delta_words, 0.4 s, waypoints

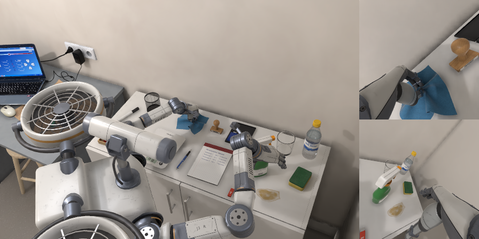R 214 1070 806, 0 100 0, 96 0 29, 96, tips 15 -12 123, 21 106 124, 4 106 125, -13 107 122, -28 104 102. L -55 1290 1293, 1 100 3, -56 3 -83, 0, tips 16 -42 121, 23 -55 124, 6 -53 123, -10 -43 56, -22 -42 51. Camera 1303, -7 70 71, 100 10 0

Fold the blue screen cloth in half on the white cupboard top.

R right 0 L left 2 up 10 tipaway 0t501491497i500504499m500502499r500500500l500500500
